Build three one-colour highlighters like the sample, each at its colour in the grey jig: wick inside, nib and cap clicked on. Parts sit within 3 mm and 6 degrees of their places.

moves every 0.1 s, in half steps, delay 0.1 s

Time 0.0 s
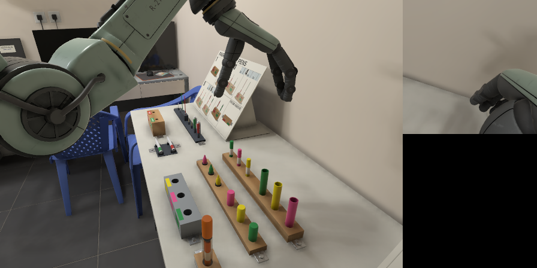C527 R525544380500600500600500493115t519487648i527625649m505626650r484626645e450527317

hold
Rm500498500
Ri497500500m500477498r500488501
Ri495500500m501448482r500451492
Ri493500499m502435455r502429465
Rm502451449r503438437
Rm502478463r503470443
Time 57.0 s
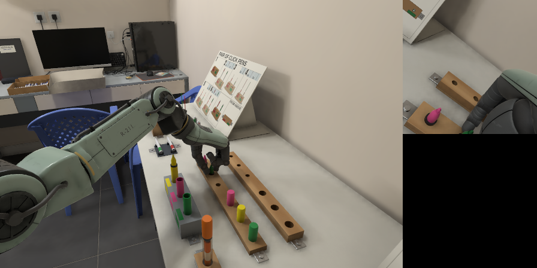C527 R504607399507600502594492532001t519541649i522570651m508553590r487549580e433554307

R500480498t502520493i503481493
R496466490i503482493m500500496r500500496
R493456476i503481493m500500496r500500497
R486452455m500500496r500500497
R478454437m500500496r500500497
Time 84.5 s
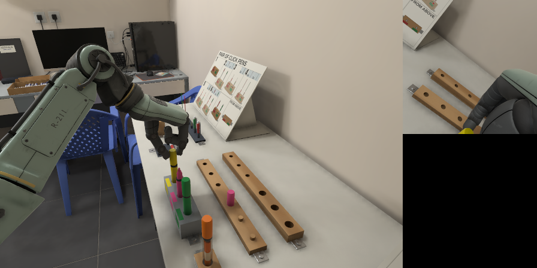C527 R479582382507600502594492532004t520540648i521573650m508554576r487551567e421562293

Rr500499500
Rt500499500i500501500
Rt500499500i500501500
Rt500497500i499503500
R500494500t500496500i499504500
R500488500m500500502r500499502
R502482500m500498505r500499506
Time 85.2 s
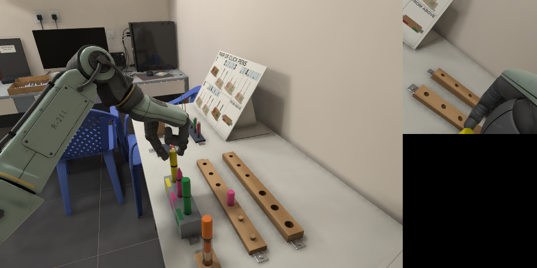C527 R479582382507600502594492532010t519536649i521577650m508554576r487551568e421562293

R502478500t500502500i500498500m499498513r500498512
R500480500t500505500i500495500
R500488498i501495500
R500494498t500504500i501495500m500501503
Rt500504500i501495500
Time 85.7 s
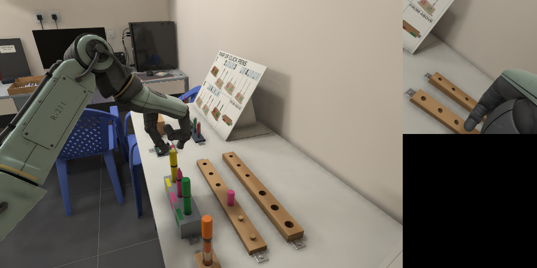C527 R480577382507600503594492532006t519538649i521575650m508552589r487548579e422561294

Rt500504500i500495500
Rt500504500i500495500
R500502500t500504500i500495500
R500504500t500504500i501495500
R500504500t500504500i501495500
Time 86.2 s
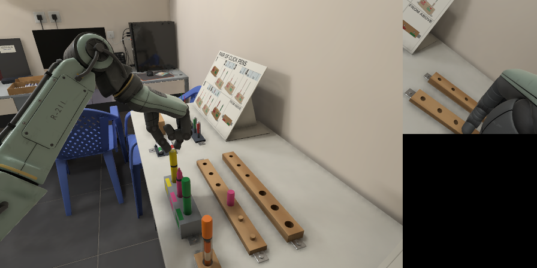C527 R480577382507600502594492532000t520543649i522568650m508552590r487548580e422561294

R500506500t500504500i501496500
R500512500t500504500i500497500
R500520500t500501499i500497499
R500528500t500506498i501492497m500500498r500500498
R500532498t501509497i502490497m500499496r500500496
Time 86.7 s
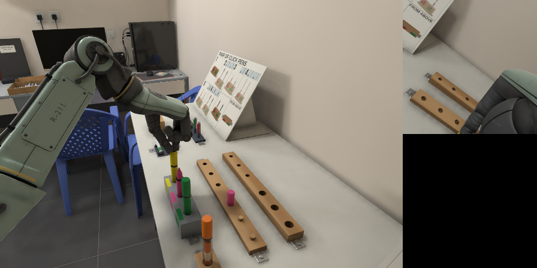C527 R480578382508600503594492532000t519548649i522563651m508553590r487548580e422562294

R502532498t502512497i502490497
R502530500t501509498i501493498m500500496r500500496
R502520500t501512497i501490496m500500496r500500497
R500508500t501510497m500500496r500500497
R502496498t502511497i502489496m500500496r500500497
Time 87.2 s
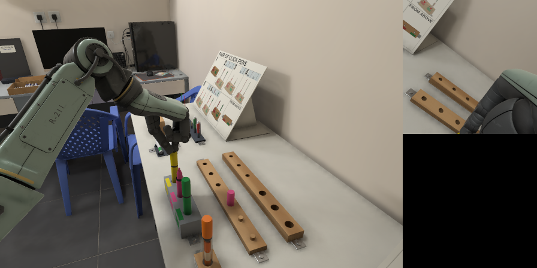C527 R479578382508600504594491532000t519548648i522562650m508552584r487549574e422562294

R502486498i502487496m500500496r500501497
R500486500i502489497m500500496r500501497
Rm500500497r500501497
Rt501508497i501491497m500501497
Rt501504499i500497499m500501501r500501501
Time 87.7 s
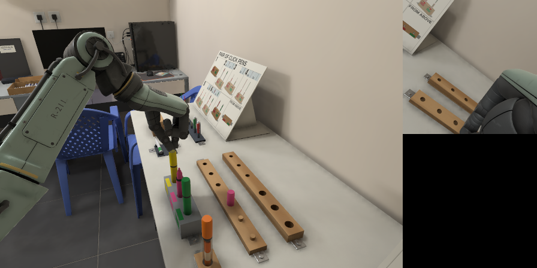C527 R480576382507600502594492532000t519548649i523562650m508552578r487550570e422561295

Rt501504499i500498499m500500505r500500504
Rt501506499i500497499m500500507r500499506
Rt501505499i500498500m500500506r500499505
R502498498t501503499i500501500m500500505r500499504
R510490494t501499500i500504501r500500503
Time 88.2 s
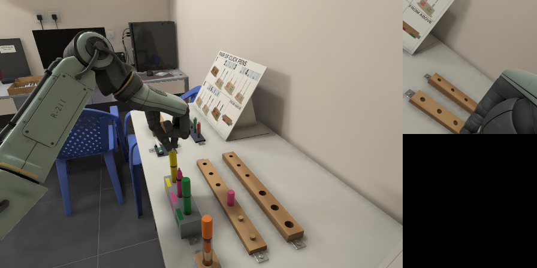C527 R480576382507600502594492532000t519547649i522562650m508553583r487549574e422561295

R520482491t501490500i499511501m500500504r500500503
R537480485t501485500i498515500m500500503r500500503
R553482478t500486500i498514499m500500503
R567498473
R577520469
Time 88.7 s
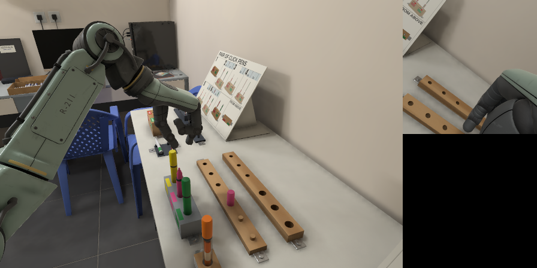C527 R488572378507600502594492532010t520535649i521576651m508552589r487549579e426561295

R575540469
R567554471
R559564474
R555568478
R543564482
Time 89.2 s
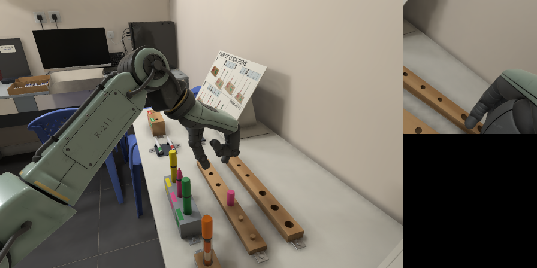C527 R507583371507600502594493532015t519532649i520580650m508552590r487549579e430561290

R531556485
R518540493
R508526496
hold
R500504500
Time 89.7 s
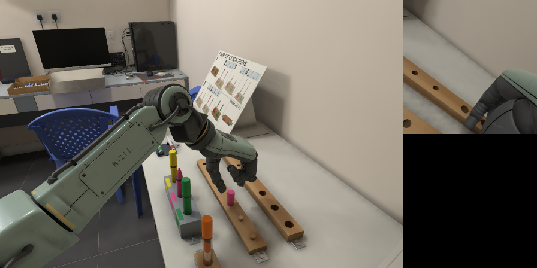C527 R515596367507600502594493532015t519532649i520580650m508552590r487549579e431562287

hold
hold
R498512500
R498522500t500504500i500498500
R500524500t500508500i500495500
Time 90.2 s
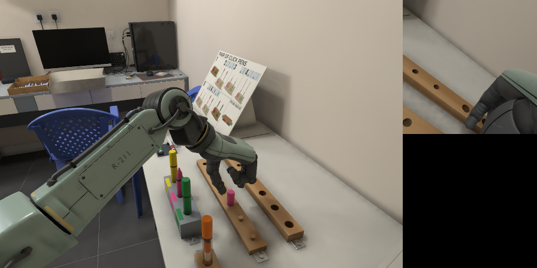C527 R515598367507600502594492532015t519532649i520580650m508552590r487549579e431562287

R500518500
R500514500t500507499i501495500
R500508500t500506499i501495500
Rt500501500i500497500
Rt500503499i500496499m500500499
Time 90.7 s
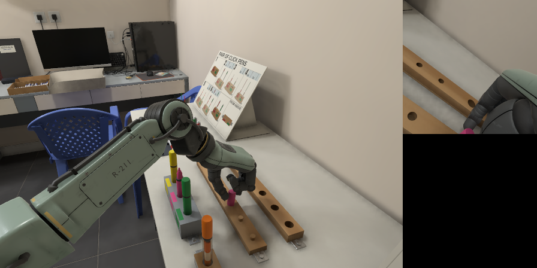C527 R515602368507600502594492532004t519540649i521575651m508552590r487549579e430562286

Rt501507498i501493498m500500497r500500497
R500500498t501511497i501490497m500499496
R500488498t501511497m500500496r500500496
R498474500t501512497i501490497m500500496r500500497
R492460502t501511497m500500496r500500497
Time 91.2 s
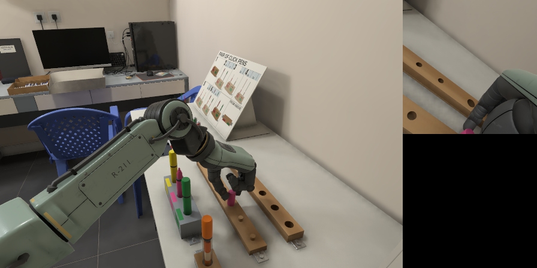C527 R515602367507600502594492532003t519541649i521573650m508552586r487549576e430563286

R484448501m500500496r500500497
R466438501i502490497m500500496r500500497
R450434500m500500496r500501497
R440436500500500500500
R436440500m500500497r500501497
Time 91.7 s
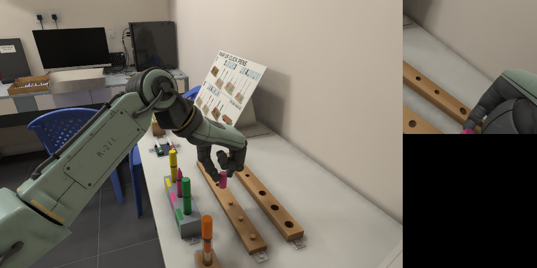C527 R507587368508600503594492532002t519541649i521573650m508553580r487549572e429563287

R430446499
R430452501m500501498r500501498
R436466502
R446482500t502511497i501490497m500501498r499502499
R464498501
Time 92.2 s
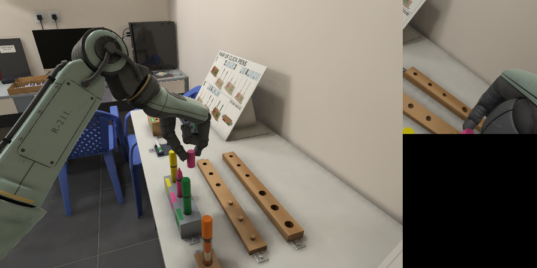C527 R489573367508600503594491532003t519541649i522573650m508553577r487551568e423564287

R482510501
R494510502
hold
hold
hold
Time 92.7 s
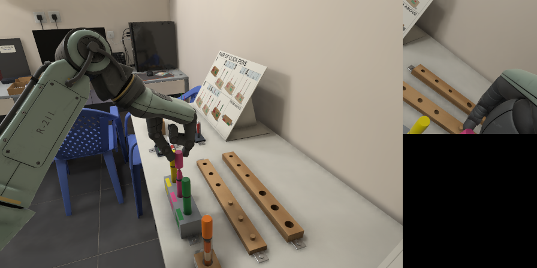C527 R484574368508600503594492532003t520541649i521573650m508554575r486552568e421564286

R498512500498500498500
R498524502
R498530502498500498500
R500530500
R500524500
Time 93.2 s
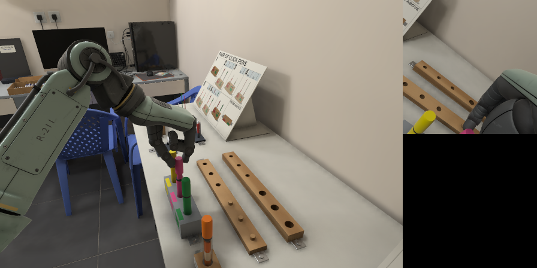C527 R484579368509600501594491532003t520541649i521573650m508554575r486552568e420565284

R500514500t501508498i501493498
R500506500t500503499i500497499
R500504500t500499500i500501500
hold
Rt500499500i500501500
Rt500499500i500501500
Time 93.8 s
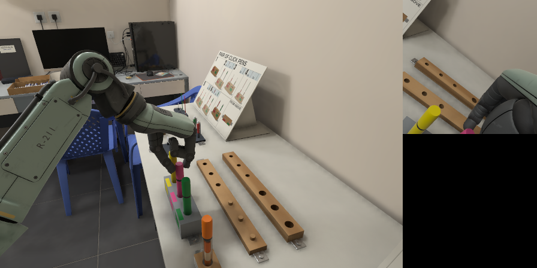C527 R484582368509600502594491532006t519539649i521575650m508554575r486552568e420565283

Rt500497500i499503500
R500494498t500493500i499505500m500499503r500498503
R500488498t500495500i499504500m500499505r501497507
R502482498502500502500i500501500m500499510r501497508
R504478498t500504500i500497500m500500512r501498509
R504480498t500507500i501494500r500499506
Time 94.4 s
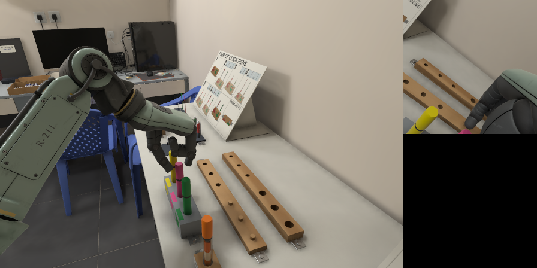C527 R484580368509600502594491532013t519534649i520580650m508552580r487549574e420565283

R502486500500500502500i501494500
Rt500506500i501494500
Rt500505500i500494500
Rt500505500i500494500
R500500498t500505500i501494500
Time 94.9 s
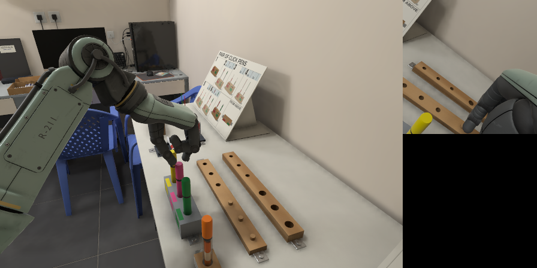C527 R485577368507600502594492532001t519542649i521572651m508553590r487548580e421564285

R500502498t500505500i501493500
Rt500505500i501494500
R500504500t500503499i500495499
R500506500t500508497i501491497m500500497r500501498
R500512500t500505499i500497499m500500496r500500497
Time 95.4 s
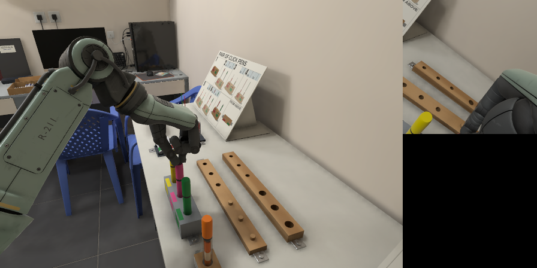C527 R485577367508600502594492532000t519548649i522563651m508553590r487548580e421564284

R500520500t501507499i501497499m500500497r500501497
R500528500t501506499r500500499
R500534500t501503499i500499500m500500501r500500501
Rt501502500i500499500m500500502
Rt501504499i500496499r500500502
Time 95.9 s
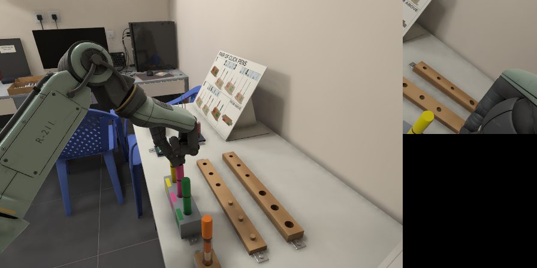C527 R484578368508600504594491532000t518550649i523563651m508553586r487549577e421564284

R502520500t502509498i502490497m500500499r500500499
R502508498t502507498i502490497m500500496r500500496
R502496500r500500496
R502488500t501503499i500495499m500500497r500501497
R500488500t501502499i500498499m500500501r500500501
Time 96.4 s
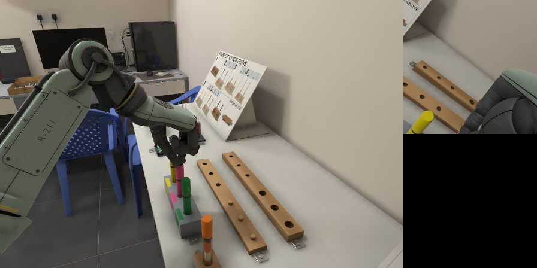C527 R484578367507600502594492532000t519550649i523563651m508553585r487549575e421565284

R500492498t501505499i500495499m500500503r500500503
Rt501510497i501490497m500500501r500500501
Rt502512496i502487496m500500496r500501497
Rt502508497i502490497m500500496r500500497
Rt501504499i501495499m500500496r500501497
